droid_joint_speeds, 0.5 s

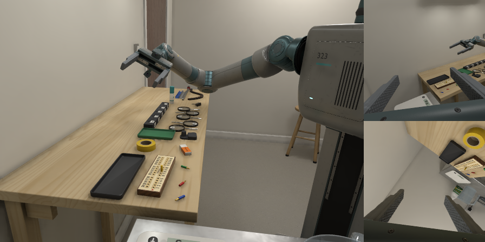R joints 20 64 -2 114 -68 46 -61, 612 -325 235, 61 77 -19, -75 48 -45, 102. L joints -6 66 28 128 -57 43 -35, 505 319 296, 58 -81 -7, -82 -58 -2, 128. Torso joints 671. Camera 836 433 348, -42 -85 -32, -90 44 3

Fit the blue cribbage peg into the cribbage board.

[0.40, -0.01, -0.41, 0.21, -0.56, 0.17, 0.00, 0.30, 0.00, 0.00, 0.00, 0.00, 0.00, 0.00, 0.00, 0.00, 0.000]
